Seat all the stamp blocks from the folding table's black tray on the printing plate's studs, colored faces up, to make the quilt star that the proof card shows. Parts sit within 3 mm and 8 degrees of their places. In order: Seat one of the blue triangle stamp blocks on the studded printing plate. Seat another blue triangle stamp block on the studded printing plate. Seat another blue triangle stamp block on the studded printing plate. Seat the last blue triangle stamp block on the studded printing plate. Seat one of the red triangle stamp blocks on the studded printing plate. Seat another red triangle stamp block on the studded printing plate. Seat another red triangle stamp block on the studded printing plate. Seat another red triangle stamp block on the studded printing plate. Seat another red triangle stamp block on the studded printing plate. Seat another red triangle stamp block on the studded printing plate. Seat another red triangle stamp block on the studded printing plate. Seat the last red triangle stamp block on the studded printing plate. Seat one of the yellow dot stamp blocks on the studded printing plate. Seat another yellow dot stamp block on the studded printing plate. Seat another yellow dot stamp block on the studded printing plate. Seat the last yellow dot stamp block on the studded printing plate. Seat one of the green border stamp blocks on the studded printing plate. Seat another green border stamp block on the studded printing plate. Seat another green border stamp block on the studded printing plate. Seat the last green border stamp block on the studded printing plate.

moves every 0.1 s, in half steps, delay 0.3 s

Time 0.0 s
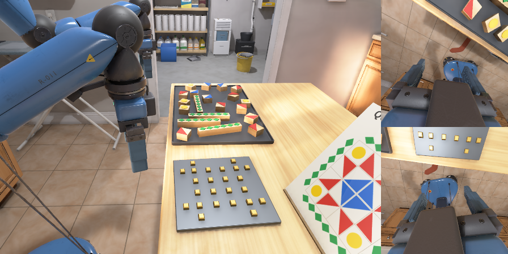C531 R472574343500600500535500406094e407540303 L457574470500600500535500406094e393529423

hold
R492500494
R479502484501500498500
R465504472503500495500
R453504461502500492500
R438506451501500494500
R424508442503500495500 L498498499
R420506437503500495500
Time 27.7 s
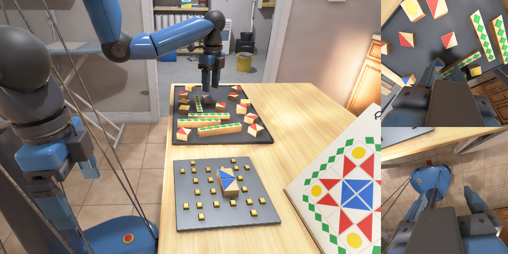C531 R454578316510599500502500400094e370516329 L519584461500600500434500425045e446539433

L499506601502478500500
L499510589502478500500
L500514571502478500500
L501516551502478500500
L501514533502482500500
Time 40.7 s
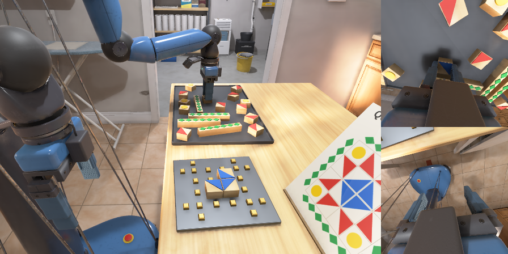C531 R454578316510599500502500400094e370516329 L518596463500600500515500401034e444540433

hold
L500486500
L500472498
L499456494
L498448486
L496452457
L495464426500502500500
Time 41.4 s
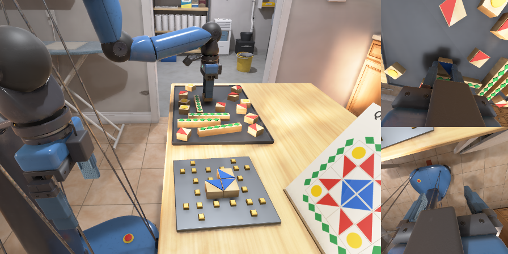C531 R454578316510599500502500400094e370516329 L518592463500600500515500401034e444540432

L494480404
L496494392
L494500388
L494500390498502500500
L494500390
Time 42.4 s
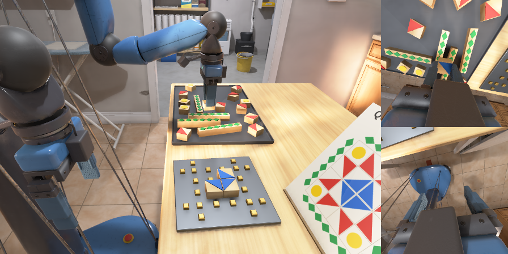C531 R454578316510599500502500400094e370516329 L515582415500600501513501401034e438541425

L496500388
L496500390498502502500
L496500390
L494502390
L495506396498502500500
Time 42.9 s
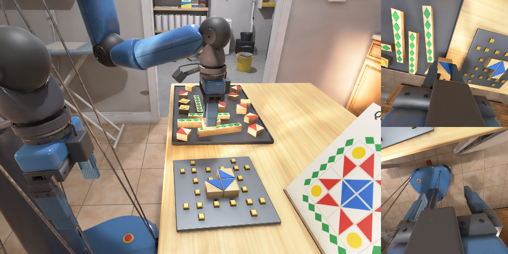C531 R454578316510599500502500400094e370516329 L514582387500600501512501401034e443540420

L497508409
L496512429
L498516447
L499516465500502500500
L501512480
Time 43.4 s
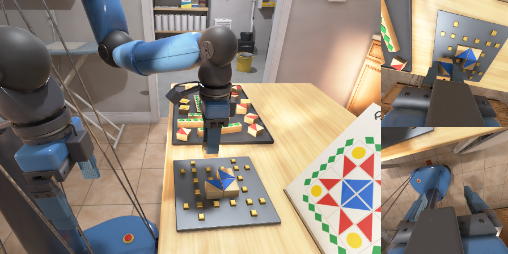C531 R454578316510599500502500400094e369516329 L512583357500600500510500401034e452536407

hold
L500500498
hold
L500500500
L500502500
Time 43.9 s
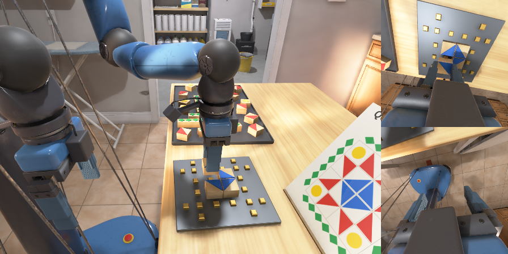C531 R454578316510599500502500400094e370516329 L512587350500600500509500400034e454535404

L500510500
L500518500
L500522498
L505520497
L505516497498500500500
L502512498
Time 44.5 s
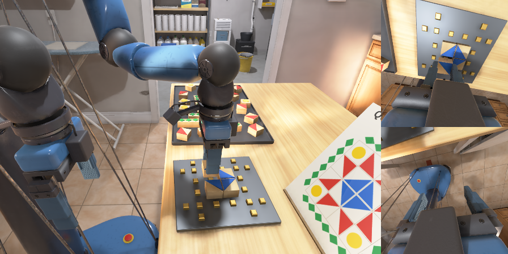C531 R454578316510599500502500400094e370516329 L512590350500600500509500400034e454535404

L500508500
L500504500500500500510
L500502500500500500508
hold
hold
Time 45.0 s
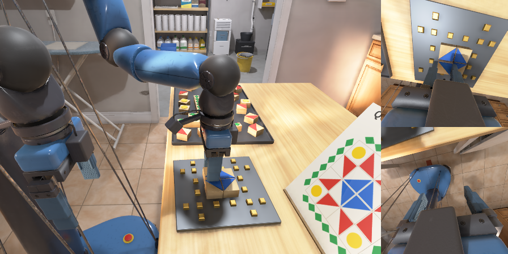C531 R454578316510599500502500400094e370516329 L513593349500600500509500400034e454535404

hold
hold
hold
hold
L500486500
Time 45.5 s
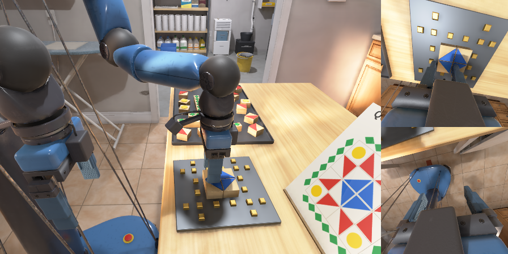C531 R454578316510599500502500400094e370516329 L513594349500600500509500400042e454535404

L501474504
L504464517500504500500
L507462533500510500503
L516468555500516500500
L523480576502518500500
L525492591502518500500
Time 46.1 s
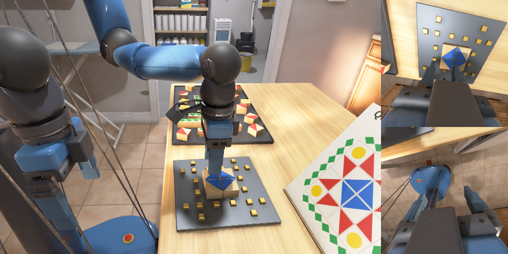C531 R454578316510599500502500400094e370516329 L514586353500600499506499400042e454536406

L528498597500518500500
L528500599500518500500
L527500601502518500500
L528500599502516498500
L528500599500516498500
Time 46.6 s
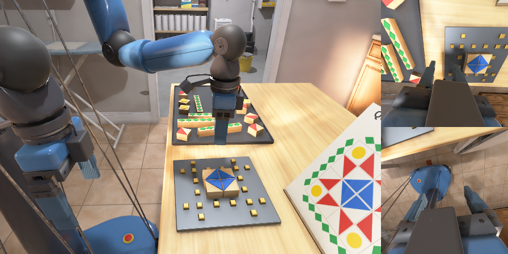C531 R454578316510599500502500400094e370516329 L520584375500600499490499401045e452537413

L530500599500518500500
L529500601502518500500
L529500601502518500500
L530500599502518498500
L530500599502518498500
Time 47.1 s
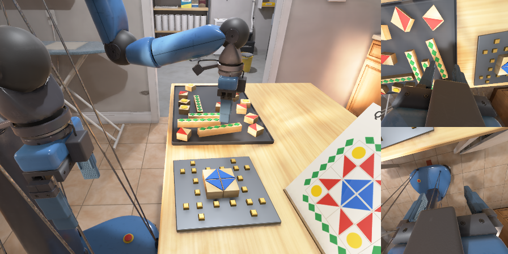C531 R454578316510599500502500400094e370516329 L528584406500600499472499404045e451538422

L530500599502518500500
L530500599502518500500
L530500599500518500500
L530500599500516500500
L529500601502516498500
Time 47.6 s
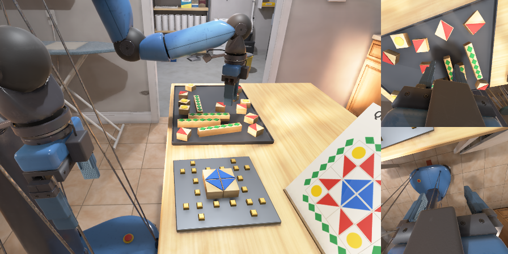C531 R454578316510599500502500400094e370516329 L535584430500600499457499410045e456537427

L529498601502518498500
L528498599502518500500
L530500599502518500500
L528502597500518498500
L527504591500518498500
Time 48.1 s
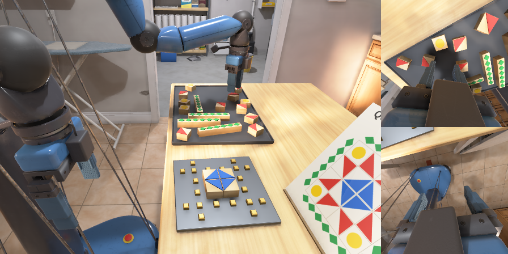C531 R454578316510599500502500400094e370516329 L544584461500600499441499419045e468532438

L523510580502518500500
L519514563502518500500
L513516546500516498500
L508514527500514498500
L506510515502510500500
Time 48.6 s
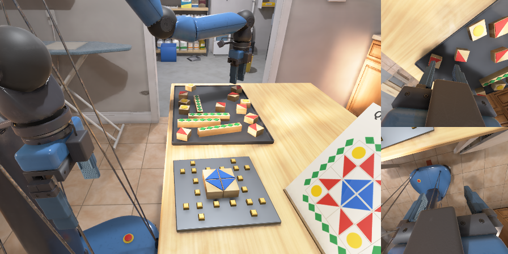C531 R454578316510599500502500400094e370516329 L550586485499600499428499431045e479523450

hold
L502500502
L500500500500500498500
hold
hold
